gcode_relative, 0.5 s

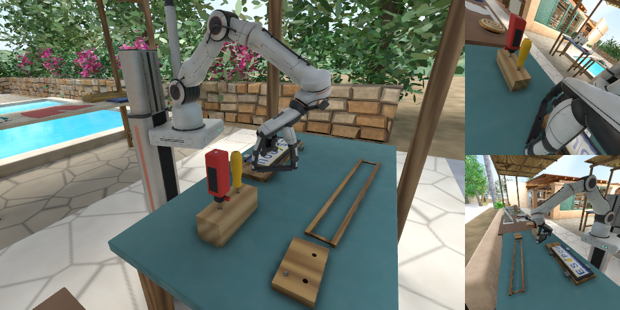R 540 -287 81, 3 -10 -99, -95 -33 0, 79, tips 22 -1 178, 21 133 179, 9 64 89, -14 60 80, -31 59 72. Base. Camera 638 -987 419, -30 87 -39, 95 32 -4

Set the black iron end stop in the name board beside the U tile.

G91 G1 X-70.1 Y82.6 Z-14.8 A-1.2 B0.3 C-28.7 S63.3
